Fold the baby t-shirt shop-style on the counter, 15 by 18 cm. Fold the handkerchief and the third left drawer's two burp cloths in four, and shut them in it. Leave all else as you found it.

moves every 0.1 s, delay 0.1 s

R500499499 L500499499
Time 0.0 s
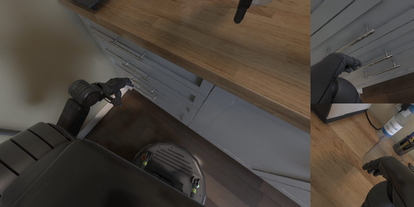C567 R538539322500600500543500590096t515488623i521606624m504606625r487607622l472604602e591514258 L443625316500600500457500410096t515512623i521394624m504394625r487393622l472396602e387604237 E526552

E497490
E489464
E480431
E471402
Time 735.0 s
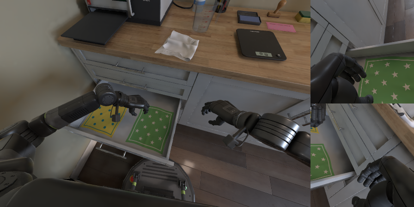C560 R551617301493599514460484590029t515525625i521569625m504569625r488569622l472571609e628575225 L473640319501600498404501471036t515478624i521428625m504428625r487427622l472425610e383591273 E508550

R500536500496500500500e501528506 L499521500500500500500e498527504
R500537500496500500500e501529506 L500521500e498527504
R499537500496500501500e501529506 L500520500e498526505
R499538499495500501500e501530507 L500519500e497527505
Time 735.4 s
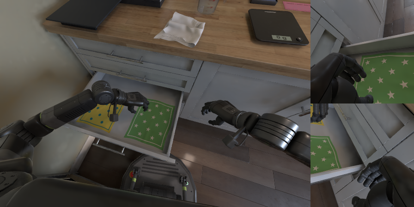C564 R550621293492599507460490591029t515525625i521569625m504569625r488569622l472571609e627577220 L472637310501600498404501470036t515478624i521428625m504428625r487427622l472425610e381592267 E508550

R500531499496500500500e502527508 L499514500501500500500e497526506
R500518499498500500500e503518506 Le497519505
L500499500501500500500
R500499499500500500500
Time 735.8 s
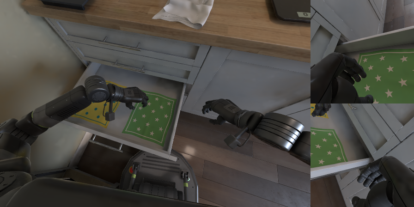C567 R549619286491600504460493591029t515525625i521569625m504569625r488569622l472571609e627574216 L471630304501600499405501470036t515478624i521428625m504428625r487427622l472425610e379589262 E508550

hold
hold
hold
E501499
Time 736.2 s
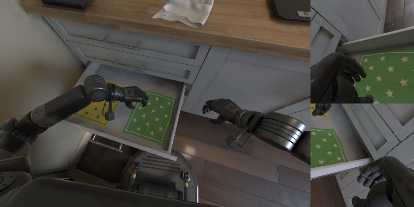C567 R549620287491600503460493591029t515525625i521569625m504569625r488569622l472571609e627574216 L471630305501600499405501470036t515478624i521428625m504428625r487427622l472425610e379589262 E508550

E510493
E522485
E527482
hold
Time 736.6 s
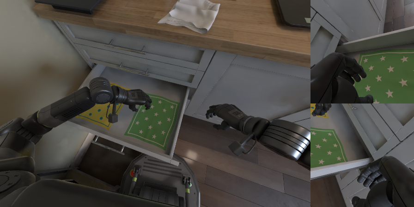C564 R553620282491600504466493594029t515525625i521569625m504569625r488569622l472571609e626575207 L476631305501600499403501477036t515478624i521428625m504428625r487427622l472425610e382590269 E512547

hold
hold
hold
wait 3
R496502501500498500500t500495500i500504501m500504501r500505500l500504500 L503500503500502500500t500505500i500495500m500495500r500495500l500495500
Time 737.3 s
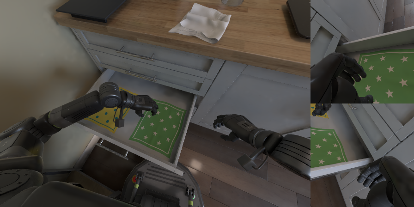C562 R554621280492600504469493595029t515525625i521569625m504569625r488569622l472571609e625575202 L478632306501600499402501480036t515478624i521428625m504428625r487427622l472425610e383590273 E514546

R491505503500497499500t500490500i500510501m500510501r500510500l500510500 L507501506500504500500t500509500i500491500m500491500r500491500l500491500
R485509505499495498500t500488500i500512500m500512500r500512500 L512503511500506500500
R481511507499494498500l501506500 L515504514501508500500
R478513508499492498500l500504500 L517506516501510500500
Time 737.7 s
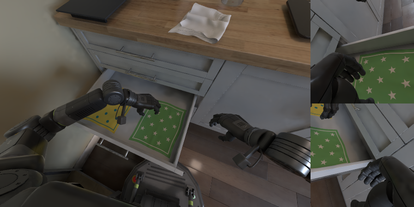C562 R550624282493600503464495593049t515515625i521579626m504579625r488579622l472580609e622583207 L482633309501600499401501486052t515486624i521419625m504419625r487419622l472417610e388593277 E514546

R475513508499491497500l500503500 L518508516501511500500
R473513507499491497500 L518512515500511500500
R472513508500491497500 L517513514500511500500
R472513508500491497500 L515515513500511500500
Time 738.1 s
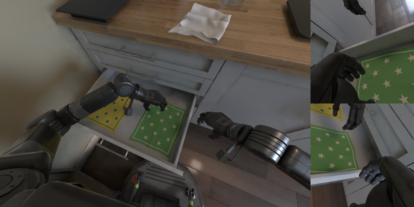C562 R540629285496600501453498588054t515513624i522582625m504581625r488582622l473583609e614594217 L489637315501600499400501501054t515487624i521419625m504419625r487419622l472417610e398596283 E514546

R472512507499490497500 L513515511501511500500
R471510506499490498500 L512517509501511500500
R470509505500491499500 L511518507501511500500
R470507503501491500500 L509521506501510500500
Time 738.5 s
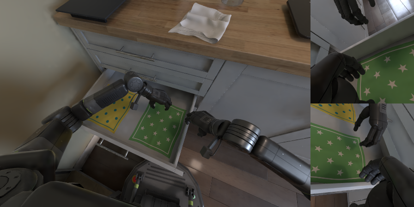C562 R531634288500600499443500582054t515513624i521582625m504581625r488582622l473584609e608600224 L494643319500600499401500515054t515487624i521419625m504419625r487419622l472417610e405598286 E514546

R470506501501492500500 L508523505501509500500
R469505500500492500500 L507526504500508500500
R469505499500492501500 L506528502500507500500
R469505498500492501500 L504527501500506500500
